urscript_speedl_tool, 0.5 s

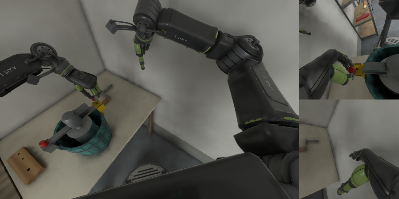R -42 283 458, 1 100 0, -22 0 98, 96, tips 15 -12 123, 21 106 124, 4 106 125, -13 107 122, -28 104 102. L -268 398 326, 0 100 -2, -99 0 11, 13, tips 15 -31 124, 24 -61 126, 6 -59 125, -10 -43 56, -22 -41 51. Base. Camera 1433, 0 79 61, 100 0 0

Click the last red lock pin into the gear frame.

speedl(in_tool([0.001, -0.001, 0.000, 0.00, 0.00, 0.00]), a=5) # right
rq_move(0) # right
set_thumb([0.000, 0.000, 0.000]) # right
set_index([0.000, 0.000, 0.000]) # right
set_middle([0.000, 0.000, 0.000]) # right
set_ring([0.000, 0.000, 0.000]) # right
set_little([0.000, 0.000, 0.000]) # right
speedl(in_tool([0.000, 0.000, 0.005, 0.00, 0.00, 0.00]), a=5) # left
rq_move(255) # left
set_thumb([0.000, 0.000, 0.000]) # left
set_index([0.000, 0.000, 0.000]) # left
set_middle([0.000, 0.000, 0.000]) # left
set_ring([0.000, 0.000, 0.000]) # left
set_little([0.000, 0.000, 0.000]) # left
set_base([0.000, 0.000, 0.000])
